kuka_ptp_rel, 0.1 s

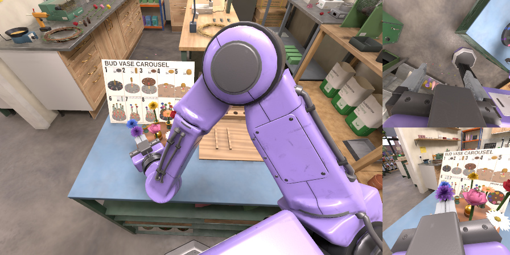R joints 135 -11 39 126 -1 96 -57, 504 3 188, 98 15 -14, 17 -98 9, 5. L joints 161 -17 -59 91 63 -115 -18, 374 454 442, 0 0 -100, 0 -100 0, 94. Torso joints 823. Base. Head -23 50. Camera 121 -28 635, 60 -25 -76, -38 -92 0

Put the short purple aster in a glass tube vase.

R: PTP_REL {A1 -1.93, A2 0.37, A3 -0.23, A4 -0.78, A5 -1.24, A6 0.75, A7 -0.73}
R: GRIP(6.2)
L: PTP_REL {A1 0.02, A2 0.14, A3 -0.05, A4 -0.14, A5 -0.01, A6 -0.11, A7 0.03}
